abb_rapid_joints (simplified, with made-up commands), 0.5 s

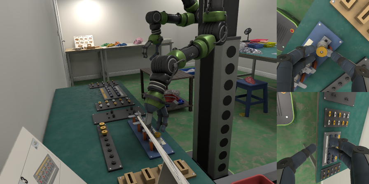R joints -9 -46 143 0 -108 2, 224 -198 249, 47 7 -88, 87 12 48, 26, tips 0 -22 145, 12 21 147, -12 21 147. L joints 24 -6 88 -7 -44 -169, 442 391 78, -2 -1 -100, 85 52 -2, 33, tips 0 25 146, 12 -25 147, -12 -24 147. Torso joints 830. Base. Camera 706 1007 450, -30 -90 -31, -94 33 -6
T_ROB_R: MoveAbsJ [-9.5,-46.0,142.7,0.4,-108.1,1.8], v10, fine, tool0;
T_ROB_R: g_MoveTo 25.6;
T_ROB_R: Set_thumb [0.0,-21.8,145.3];
T_ROB_R: Set_index [11.5,20.7,146.8];
T_ROB_R: Set_middle [-11.5,21.1,146.9];
T_ROB_L: MoveAbsJ [23.8,-5.7,87.8,-7.2,-43.8,-168.7], v10, fine, tool0;
T_ROB_L: g_MoveTo 32.5;
T_ROB_L: Set_thumb [0.0,25.3,145.8];
T_ROB_L: Set_index [11.5,-24.5,146.9];
T_ROB_L: Set_middle [-11.5,-24.1,146.9];
Set_torso [830.0];
Set_base [0.0,0.0,0.0];

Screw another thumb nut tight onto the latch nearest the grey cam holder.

T_ROB_R: g_MoveTo 25.5;
T_ROB_R: Set_index [11.5,20.4,146.7];
T_ROB_R: Set_middle [-11.5,20.8,146.9];
T_ROB_L: MoveAbsJ [17.3,-6.1,103.9,-9.0,-59.9,-166.0], v200, fine, tool0;
T_ROB_L: Set_thumb [0.0,25.2,145.8];
T_ROB_L: Set_index [11.5,-23.9,146.4];
T_ROB_L: Set_middle [-11.5,-24.6,147.0];
